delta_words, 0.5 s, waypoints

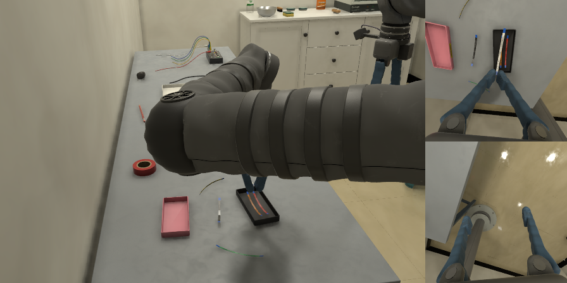R 424 368 954, 0 100 0, 71 0 71, 124. L 78 465 725, 1 100 -9, 99 0 10, 3. Camera 1353, -1 44 90, 100 3 0

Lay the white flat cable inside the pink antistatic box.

R right 0 tipaway 0 L left 146 down 8 near 40 tipnear 6 cw 2 close 3
